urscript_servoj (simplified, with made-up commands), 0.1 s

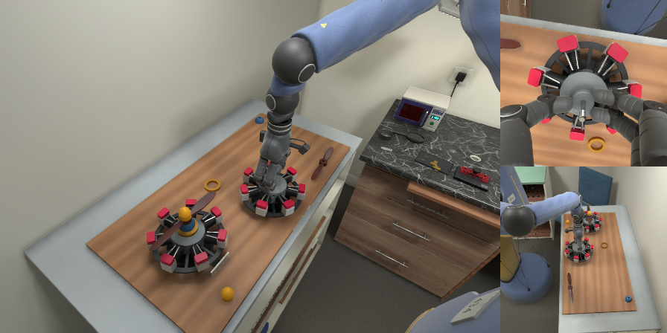R joints 122 37 -123 125 -67 13 65, 629 -189 105, 1 -3 -100, -31 95 -3, 24, tips 0 -26 159, 15 21 160, -15 21 161. Torso joints 638. Base. Camera 249 268 672, 54 -51 -66, -66 -75 4
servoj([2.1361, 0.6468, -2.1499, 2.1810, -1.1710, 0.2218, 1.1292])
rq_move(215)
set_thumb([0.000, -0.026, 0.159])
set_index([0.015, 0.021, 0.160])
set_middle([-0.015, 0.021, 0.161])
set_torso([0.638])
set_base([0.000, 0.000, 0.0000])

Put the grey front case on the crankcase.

servoj([2.1219, 0.6467, -2.1515, 2.1821, -1.1658, 0.2045, 1.1311])
rq_move(239)
set_thumb([0.000, -0.019, 0.156])
set_index([0.015, 0.016, 0.158])
set_middle([-0.015, 0.016, 0.158])
set_base([0.000, 0.000, -0.0001])
